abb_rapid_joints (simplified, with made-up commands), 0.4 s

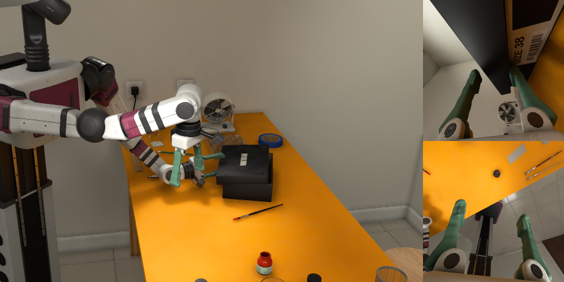R joints 87 -4 32 -164 112 -152, 535 50 1102, 0 0 -100, 0 -100 0, 100. L joints -11 31 44 -107 -52 75, 309 607 844, 57 82 5, 4 3 -100, 52. Torso joints 810. Camera 1253 -1008 1761, -48 78 -40, 85 53 3
T_ROB_R: MoveAbsJ [87.2,-4.2,32.0,-163.8,112.2,-151.6], v10, fine, tool0;
T_ROB_R: g_MoveTo 100.0;
T_ROB_L: MoveAbsJ [-11.3,31.4,44.5,-107.1,-52.0,74.9], v10, fine, tool0;
T_ROB_L: g_MoveTo 51.6;
Set_torso [809.8];

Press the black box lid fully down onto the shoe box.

T_ROB_L: MoveAbsJ [-12.2,31.5,46.9,-102.8,-45.4,70.0], v50, fine, tool0;
